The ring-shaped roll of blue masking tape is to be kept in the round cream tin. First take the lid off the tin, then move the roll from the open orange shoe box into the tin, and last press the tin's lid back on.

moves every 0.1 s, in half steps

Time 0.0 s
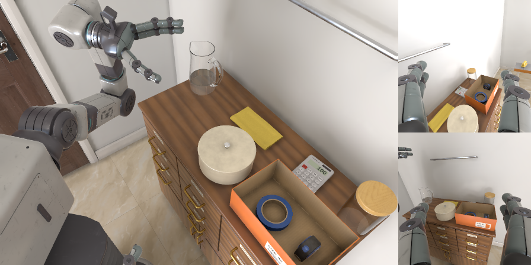C552 R484630276563507577577499437126t500425646i512574647m488574647e404674163 L479600387596507472471522407126t500575645i512426647m488426647e424684433

R498498498 L498498498t500499500i500501500m500501500
L500508500499498504500t500494500i500506500m500506500
L506524501498494511500t500488500i500512500m500512500
L517546502499490521500t500489500i500512500m500512500
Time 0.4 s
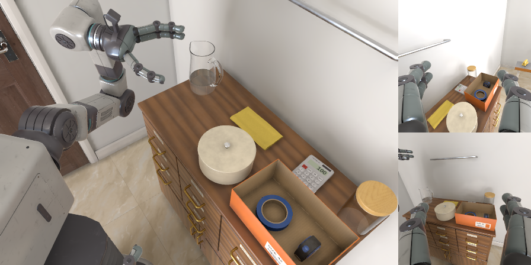C552 R484630276563507577577499437126t500425646i512574647m488574647e404674163 L481604387596512474473520406113t500566646i512435647m488435647e423685433

L526566505497486531500t500490500i500511500m500511500
L532586507495480540500t500493500i500511500m500511500
L539602510494476546500t500495500i500511500m500511500
L541612511495476550500t500495500i500511500m500511500
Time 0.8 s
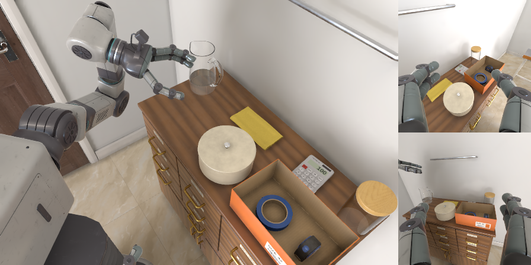C552 R484630276563507577577499437126t500425646i512574647m488574647e404674163 L488624389591539487482509402091t500557646i512449647m488449647e418685434

L543616511493474553500t500494500i500511500m500511500
L545616510493474553500t500492500i500511500m500511500
L547618510493474553500t500491500i500512500m500512500
L546616512495474552500t500491500i500512500m500512500
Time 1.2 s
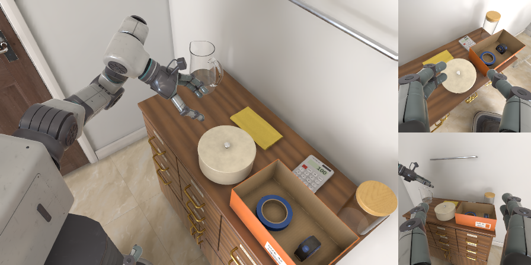C552 R484630276563507577577499437126t500425646i512574647m488574647e404674163 L498650392572570499498501400069t500548646i512462647m488462647e413679438

L546618512495474552500t500491500i500512500m500512500
L548614512493474551500t500491500i500512500m500512500
L552614511493474551500t500491500i500506500m500506500
L552602511493482551500t500489500i500506500m500506500
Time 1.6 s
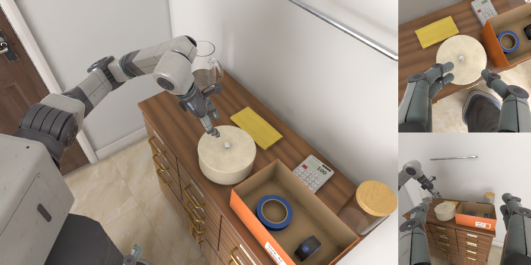C552 R484630276563507577577499437126t500425646i512574647m488574647e404674163 L508674394541591507517500401046t500537646i512473647m488473647e418665443

L550594511493490551500t500488500
L546578512492494547500t500494500i500502500m500502500
L540564514491498541500t500493498i500507498m500507498
L534546513491500533500t500497500i500501500m500501500e562350474
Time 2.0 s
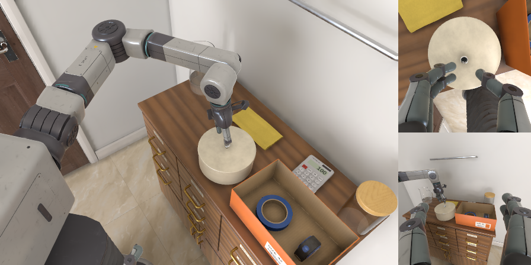C552 R484630276563507577577499437126t500425646i512574647m488574647e404674163 L516691397508600503521501402031t500527645i512479646m488479646e429634445

L524532507493500522500t500495499i500503499m500503499
L516518498494500512500t500489497i500506498m500506498
Lt500498500i500498500m500498500
L500496498498502500500
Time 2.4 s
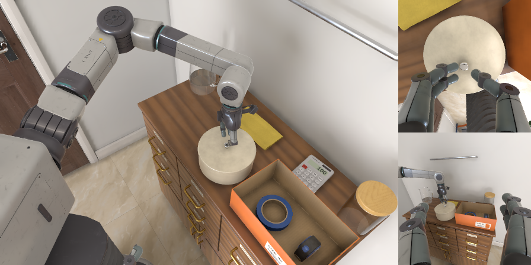C552 R484630276563507577577499437126t500425646i512574647m488574647e404674163 L519695398500600500521500402023t500521644i512480645m488480645e437621441

hold
hold
L496512499
L496528499t500501500
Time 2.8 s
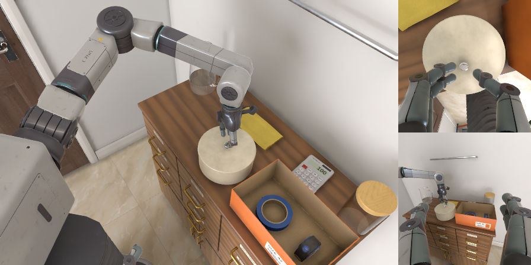C552 R484630276563507577577499437126t500425646i512574647m488574647e404674163 L519697398500600500520500402029t500523645i512477646m488477646e437622441

L496534499
L496526499
L496518501
L496514501
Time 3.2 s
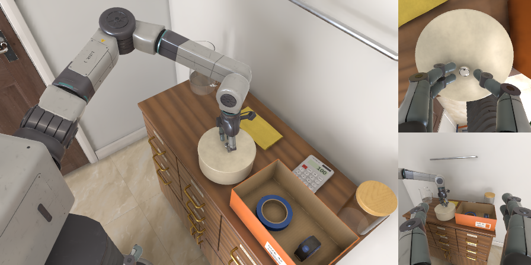C552 R484630276563507577577499437126t500425646i512574647m488574647e404674163 L519702398500600500520500402029t500524645i512477646m488477646e438622441

L498512498
L498510498
L498506498
hold
hold
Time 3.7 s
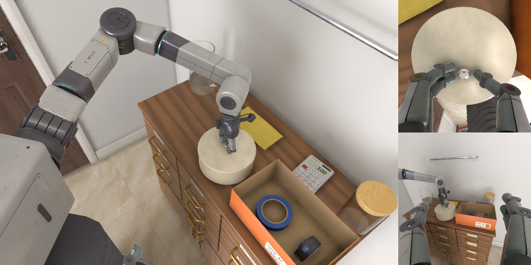C552 R484630276563507577577499437126t500425646i512574647m488574647e404674163 L519705398500600500520500402029t500524645i512477646m488477646e438622440

hold
Lt500496500i500504500m500504500
hold
hold
L496500501t500495500i500504500m500504500
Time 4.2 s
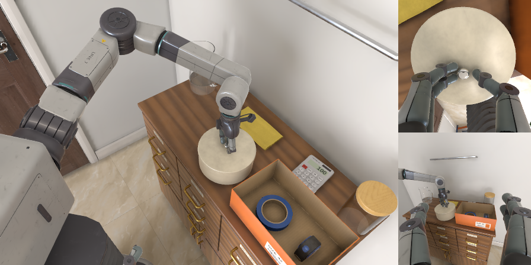C552 R484630275563507577577499437126t500425646i512574647m488574647e404674163 L519705398500600500520500402024t500522645i512481646m488481646e438622440

Lt500495500i500504500m500504500
Lt500495500i500504500m500504500
Lt500494499i500504500m500504500
Li500504500m500501500
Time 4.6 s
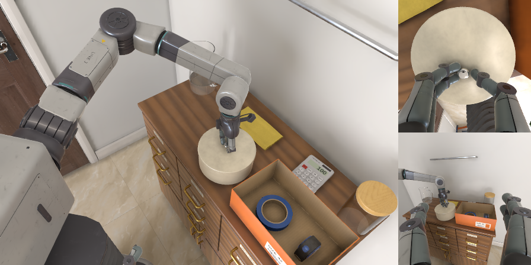C552 R484630276563507577577499437126t500425646i512574647m488574647e404674163 L519704398500600500520500402016t500518646i512485646m488484647e438623440

Lt500494499i500504500m500499500
Lt500495500i500504500
Lt500495498i500503499m500505499
Lt500484493i500512495m500514496
Lt500475486i500520490m500521491
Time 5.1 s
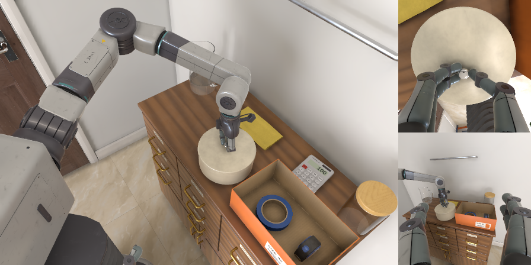C552 R484630276563507577577499437126t500425646i512574647m488574647e404674163 L519705398500600500520500402011t500515645i512488646m488486646e438623440

Lt500473485i500521490m500521491
Lt500473485m500521491
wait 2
L496486501
L498472500
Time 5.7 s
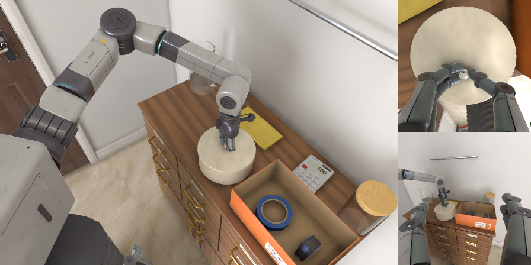C552 R484630276563507577577499437126t500425646i512574647m488574647e404674163 L519704398500600500520500402009t500514644i512489646m488487646e438623440

L500458498
L496452499
L483446514500496500500
L469446536500492500500
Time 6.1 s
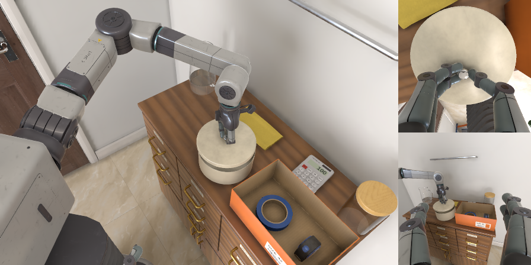C552 R484630276563507577577499437126t500425646i512574647m488574647e404674163 L517694400500600500522500402009t500514644i512489646m488487646e435623442

L456464553500490500500
L450484560500490500500e449648518
L443498568500488502500e446650504
L435500578502484502500e439618493
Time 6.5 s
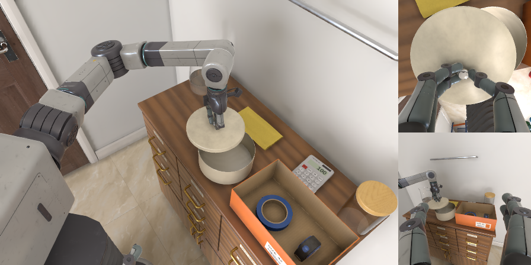C552 R484630276563507577577499437126t500425646i512574647m488574647e404674163 L508692413501600499529499404009t500514644i512489646m488487646e423651446

L429498586502484502500e431582493
L426496590502482502500e421546497
L426498590502482502500e420514501
L426500590502482502500e418500502
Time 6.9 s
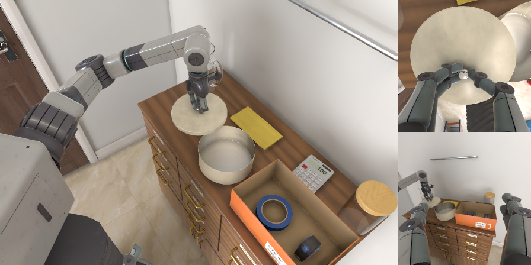C552 R484630276563507577577499437126t500425646i512574647m488574647e404674163 L494692431501600499541499409009t500514644i512489646m488487646e408664445

L436514580500486502500e427488502
L452540560500490502500e434486500
L469564538502494502500e454490498
L485576516
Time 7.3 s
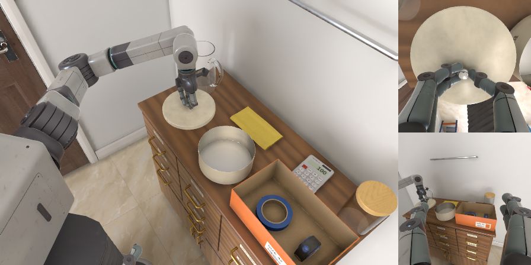C552 R484630276563507577577499437126t500425646i512574647m488574647e404674163 L485702442500600500547500412009t500514644i512489646m488487646e394663444

L495580503
L498576498
L498560498e494524491
L496540499e496520493
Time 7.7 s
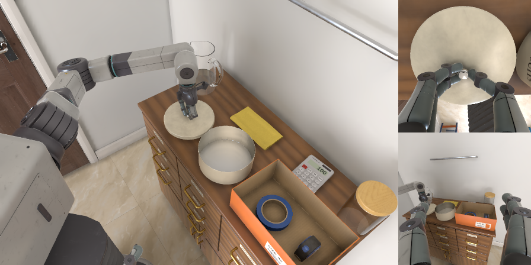C552 R484630276563507577577499437126t500425646i512574647m488574647e404674163 L485717443500600500547500412009t500514644i512489646m488487646e392666443

L497526497
L498518498
L498514498
L498512498
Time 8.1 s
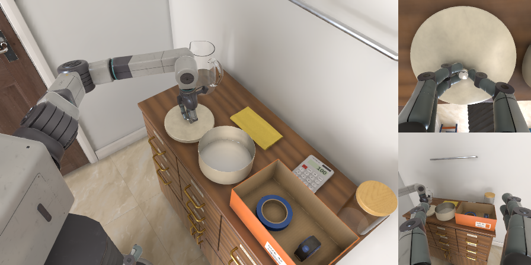C552 R484630276563507577577499437126t500425646i512574647m488574647e404674163 L485722443500600500547500412009t500514644i512489646m488487646e391667442

L498510498
L498504498
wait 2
L498498498t500478489i500517492m500518492
L498496498t500490496i500507497m500508497
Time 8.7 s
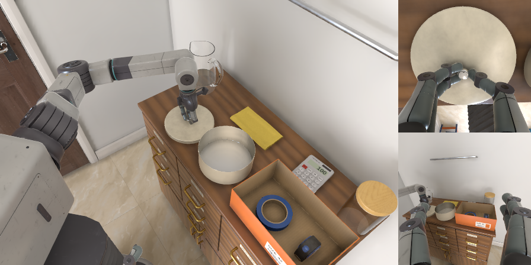C552 R484630276563507577577499437126t500425646i512574647m488574647e404675163 L485723443500600500547500412009t500514644i512489646m488487646e391667442

Lt500501500i500499500m500500501
L498494498m500499500
Lt500501500m500499500
L498492498t500500499i500499500m500498500
Lt500503500i500497500m500496500
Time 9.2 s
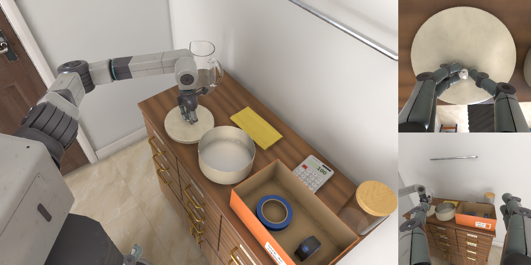C552 R484630276563507577577499437126t500425646i512574647m488574647e404675163 L485722443500600500547500412014t500517645i512486646m488485646e391667442

Lt500511500i500487500m500489500
Lt500514501i500484500m500486500
Lt500509500i500489500m500491500
Lt500503500
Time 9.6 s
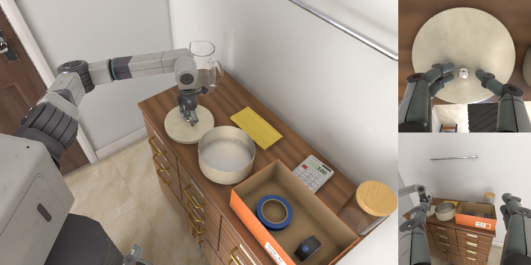C552 R484630276563507577577499437126t500425646i512574647m488574647e404675163 L485722443500600500547500412039t500529645i512473646m488472646e391667442

hold
hold
L498494498
hold
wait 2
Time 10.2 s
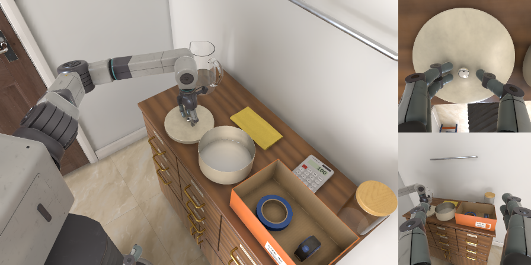C552 R484630276563507577577499437126t500425646i512574647m488574647e404675163 L485722443500600500547500412040t500529645i512472646m488472646e391667442

L498476498t500506500i500494500m500494500
L497450497502500498500t500512500i500488500m500488500
L500422490506500488500t500517500i500484500m500484500
L506408480510498479500t500518500i500482500m500482500
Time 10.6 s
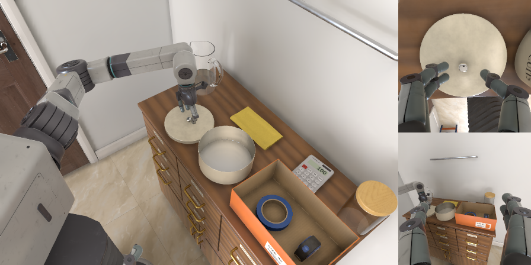C552 R484630276563507577577499437126t500425646i512574647m488574647e404675163 L485713442503600502547500412060t500540645i512462646m488462647e390667442

L516394464516500470500t500518500i500482500m500482500
L529394446517504465500t500519500i500481500m500481500
L547422424515512468500t500517500i500482500m500481500
L565452404511522469500t500518500i500482500m500486501
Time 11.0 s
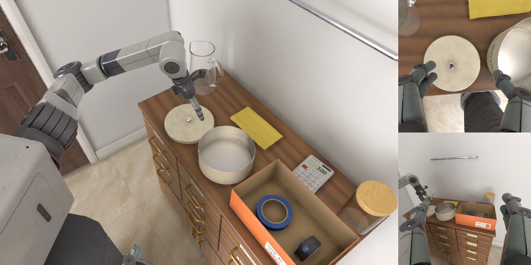C552 R484630276563507577577499437126t500425646i512574647m488574647e404675163 L492694432525596512544499410106t500562646i512439647m488439647e390668442

L573478394508526472500i500487500m500488500
L572488390506526472500t500506500
L570494390506524474500t500503500m500496499
L571494388506524474500t500501500
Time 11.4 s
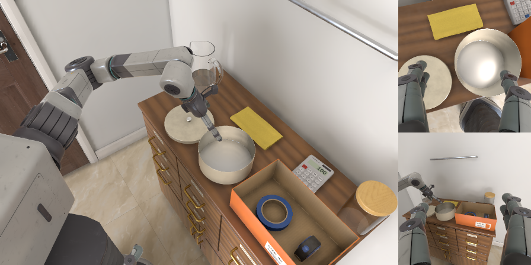C552 R484630276563507577577499437126t500425646i512574647m488574647e404675163 L507691410545589511527498404126t500575646i512425647m488427647e400664445

L574494389506526472500
L574496389506526472500e581428513
L574498389506526474500
L570500392505524478500
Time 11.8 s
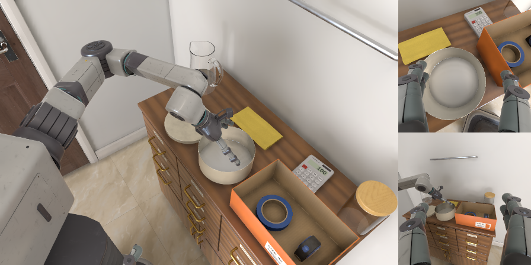C552 R484630276563507577577499437126t500425646i512574647m488574647e404674163 L523690387562578506510499400126t500575646i512426647m488426646e417650447

L573502394501524487500
L573504396500522498500e631372454
L573506396501522504500e631386434
L571510396499524504500e616414425
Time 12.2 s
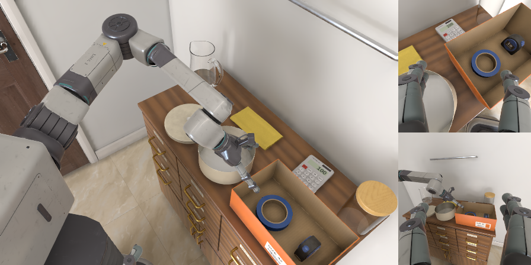C552 R484630276563507577577499437126t500425646i512574647m488574647e404675163 L538692365565576497494501400126t500575646i512426647m488426646e443625439

L564504410498520502500e596438425
L551504427498516502500
L536502449498512502500
L523500466498508500500
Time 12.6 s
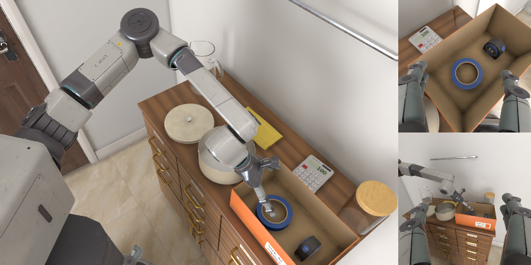C552 R484630275563507577577499437126t500425646i512574647m488574647e404674163 L549693349562578489482500402126t500575646i512426647m488426646e458615426

L511498483500504500500
L503498495
hold
L498498500
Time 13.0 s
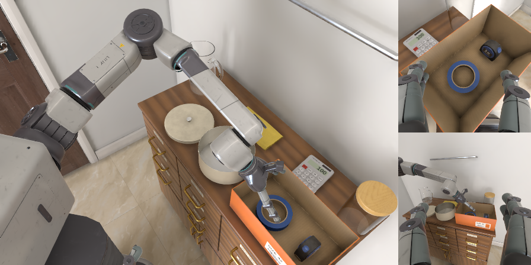C552 R484630276563507577577499437126t500425646i512574647m488574647e404674163 L551694347562578488480500402126t500575646i512426647m488426646e460614424

L498498500
L502514500501500506500
L504536499503500512500
L508562498502500520500e537500463
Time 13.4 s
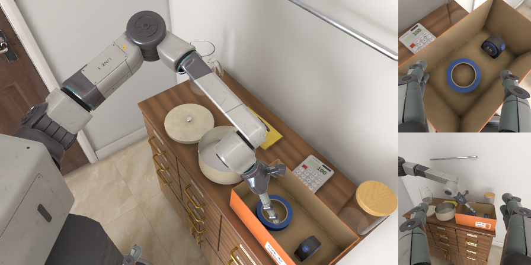C552 R484630276563507577577499437126t500425646i512574647m488574647e404674163 L551699347557581489480500402126t500575646i512426647m488426646e463614422

L510576500503500524500e543504455
L510576500505500521500
L506574499504500518500e541516456
L502558498e529506465
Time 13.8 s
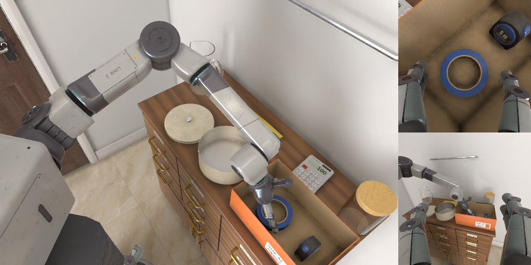C552 R484630276563507577577499437126t500425646i512574647m488574647e404674163 L554715347545589491481500402126t500575646i512426647m488426646e471616413

L498548500e523508472
L496536501e515512484
L497532503e513514487
L500514500
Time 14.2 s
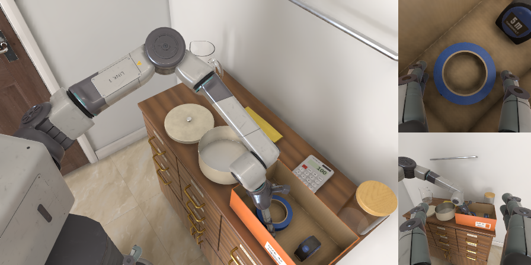C552 R484630276563507577577499437126t500425646i512574647m488574647e404674163 L554723347545589491481500402126t500575646i512426647m488426646e474617409

hold
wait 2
L496498501
Lt500498500i500503500m500503500
Lt500492500i500508500m500508500
